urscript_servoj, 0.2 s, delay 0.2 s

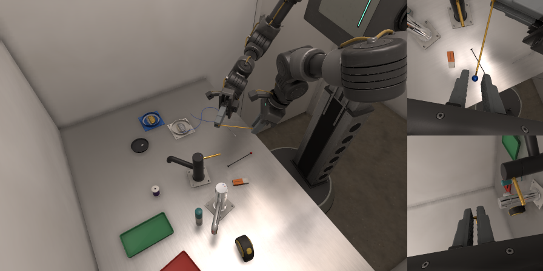R joints 22 11 -47 88 -5 -8 -66, 588 66 222, 67 74 -7, -5 -5 -100, 8. L joints 99 22 -124 123 -53 -28 -26, 480 139 231, 33 -14 -93, -49 -87 -4, 21. Torso joints 945. Base. Camera 859 646 928, -22 -59 -77, -93 36 0
servoj([0.3769, 0.1840, -0.8258, 1.5428, -0.0903, -0.1471, -1.1586]) # right
rq_move(237) # right
servoj([1.7342, 0.3836, -2.1589, 2.1405, -0.9213, -0.4947, -0.4529]) # left
rq_move(206) # left
set_torso([0.945])
set_base([0.000, 0.000, 0.0000])

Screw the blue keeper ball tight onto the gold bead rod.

servoj([0.3766, 0.1831, -0.8260, 1.5436, -0.0895, -0.1479, -1.1594]) # right
rq_move(255) # right
servoj([1.5246, 0.6722, -2.1116, 2.2492, -0.4810, -0.8347, -0.9338]) # left
